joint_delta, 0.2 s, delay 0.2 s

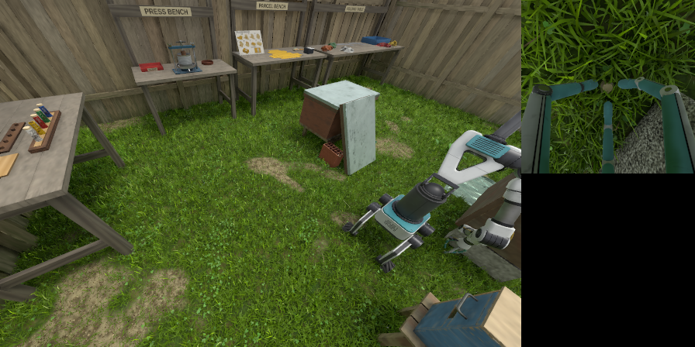R joints 6 21 -10 81 16 -47 10, 362 -381 41, 12 -1 -99, 99 -3 12, 38, tips 0 -26 200, 22 13 200, -22 12 200. Torso joints 28. Base. Camera -1294 9 1446, 39 57 -72, 85 -53 5

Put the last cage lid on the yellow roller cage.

R540492486427511525485501i500500500m500500500 B500500500
